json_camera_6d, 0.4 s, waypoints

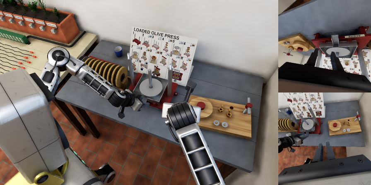R 147 62 683, 20 1 98, 97 12 -20, 12. L 25 46 995, 58 10 81, -60 -61 51, 40. Base. Camera 999, -9 -58 -81
{"right": {"position": [0.147, 0.062, 0.683], "rotation": [0.116, -0.993, -0.014, 0.974, 0.116, -0.196], "gripper": 0.012}, "left": {"position": [0.025, 0.046, 0.995], "rotation": [-0.548, 0.783, 0.295, -0.604, -0.614, 0.508], "gripper": 0.040}, "base": [0.000, 0.000, 0.000]}

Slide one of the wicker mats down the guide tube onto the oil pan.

{"right": {"position": [0.147, 0.060, 0.684], "rotation": [0.116, -0.993, -0.012, 0.974, 0.116, -0.197], "gripper": 0.012}, "left": {"position": [0.025, 0.045, 0.996], "rotation": [-0.548, 0.783, 0.294, -0.604, -0.613, 0.509], "gripper": 0.041}, "base": [0.042, 0.003, 0.181]}
